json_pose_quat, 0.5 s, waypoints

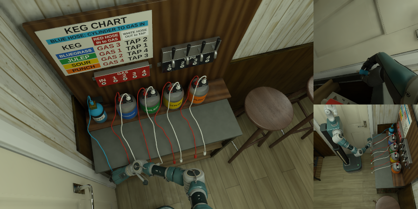R 461 106 709, 38 35 -85, -34 91 22, 10, tips 15 33 124, 24 58 125, 7 58 125, -9 40 62, -21 39 56. Base. Camera 227 -66 2057, 39 -16 -91, -37 -93 0
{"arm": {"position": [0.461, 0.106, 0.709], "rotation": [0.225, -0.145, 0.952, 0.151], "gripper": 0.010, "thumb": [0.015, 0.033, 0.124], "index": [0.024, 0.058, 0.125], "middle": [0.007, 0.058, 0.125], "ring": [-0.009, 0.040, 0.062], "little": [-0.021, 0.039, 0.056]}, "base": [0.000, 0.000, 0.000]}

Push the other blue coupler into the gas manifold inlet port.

{"arm": {"position": [0.458, 0.106, 0.752], "rotation": [0.226, -0.145, 0.951, 0.152], "gripper": 0.000, "thumb": [0.017, 0.052, 0.118], "index": [0.022, 0.048, 0.122], "middle": [0.006, 0.050, 0.121], "ring": [-0.010, 0.041, 0.057], "little": [-0.021, 0.040, 0.052]}}
